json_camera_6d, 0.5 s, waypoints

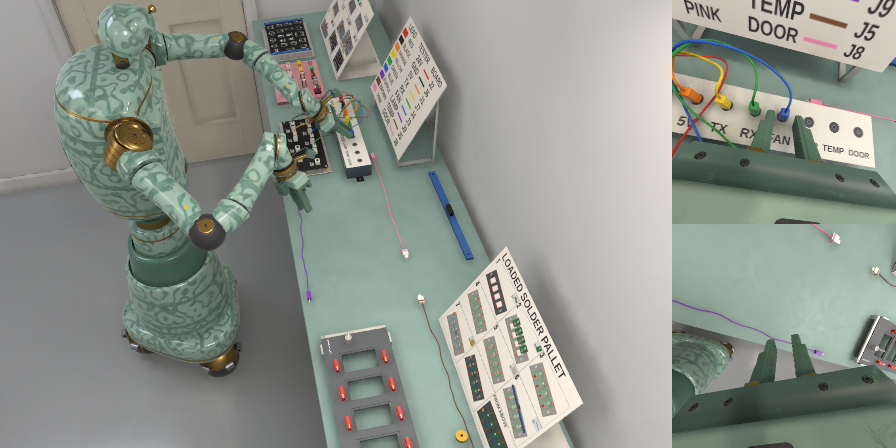R -89 -49 1803, 36 73 58, 65 25 -72, 22. L 40 -315 2174, 71 38 60, 18 72 -67, 26. Base. Camera 1448, -5 -68 -73
{"right": {"position": [-0.089, -0.049, 1.803], "rotation": [0.670, -0.634, 0.385, 0.650, 0.252, -0.717], "gripper": 0.022}, "left": {"position": [0.040, -0.315, 2.174], "rotation": [0.683, -0.582, -0.442, 0.182, 0.721, -0.669], "gripper": 0.026}, "base": [0.000, 0.000, 0.000]}

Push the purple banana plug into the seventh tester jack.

{"right": {"position": [-0.090, -0.049, 1.803], "rotation": [0.670, -0.634, 0.385, 0.650, 0.251, -0.717], "gripper": 0.022}, "left": {"position": [-0.010, -0.380, 2.124], "rotation": [0.728, -0.506, -0.461, 0.129, 0.763, -0.634], "gripper": 0.026}, "base": [0.000, 0.000, 0.000]}
